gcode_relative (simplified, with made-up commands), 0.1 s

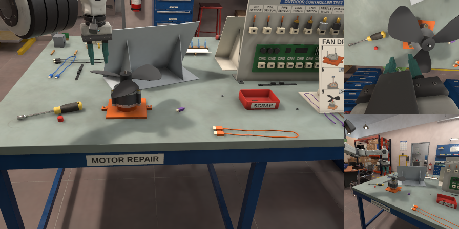R 764 53 1095, 1 -1 -100, 44 -90 1, 36. Base. Camera -211 -298 1479, 86 8 -51, 11 -99 4

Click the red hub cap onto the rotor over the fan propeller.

G91 G1 X-11.7 Y19.3 Z-8.1 A0.0 B-0.1 C-1.9 S36.2
